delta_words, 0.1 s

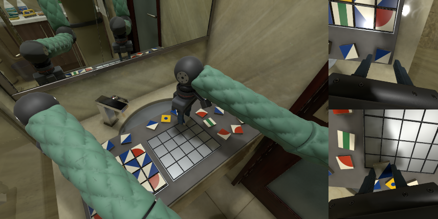R 67 444 402, 0 100 0, -61 0 -79, 39. L -308 453 253, 0 100 0, -89 0 -46, 54. Camera 510, -2 70 71, 100 3 0

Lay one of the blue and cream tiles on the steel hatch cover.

R left 23 down 1 near 51 cw 6 close 5 L right 0
